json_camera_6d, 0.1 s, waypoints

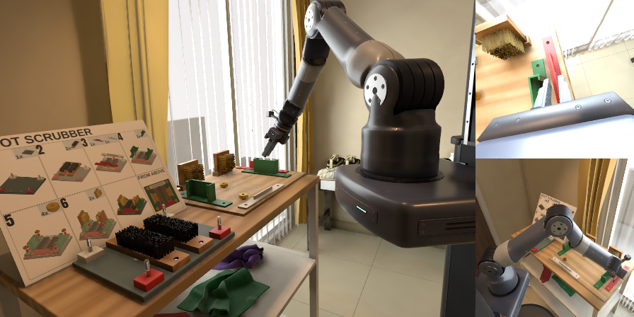R 118 -22 1215, -42 78 47, 55 -20 81, 17. Base. Camera 314, -6 -98 -20
{"arm": {"position": [0.118, -0.022, 1.215], "rotation": [-0.722, -0.600, 0.344, 0.551, -0.199, 0.810], "gripper": 0.017}, "base": [0.000, 0.000, 0.000]}

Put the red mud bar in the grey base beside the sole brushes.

{"arm": {"position": [0.118, -0.022, 1.215], "rotation": [-0.722, -0.600, 0.344, 0.552, -0.199, 0.810], "gripper": 0.017}, "base": [0.000, 0.000, 0.000]}
